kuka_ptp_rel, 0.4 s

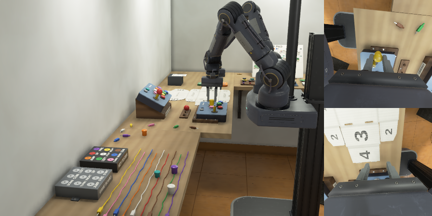R joints 36 23 10 116 -37 38 -89, 359 -381 116, 0 0 -100, -100 0 0, 50. L joints -25 43 13 112 -38 45 -23, 360 -4 137, 0 1 -100, 100 0 0, 26. Torso joints 570. Base. Camera 244 1909 640, 19 -94 -28, -98 -19 -2

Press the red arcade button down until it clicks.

L: PTP_REL {A1 -10.53, A2 9.22, A3 1.80, A4 -11.15, A5 2.52, A6 4.36, A7 7.44}
L: GRIP(0.0)
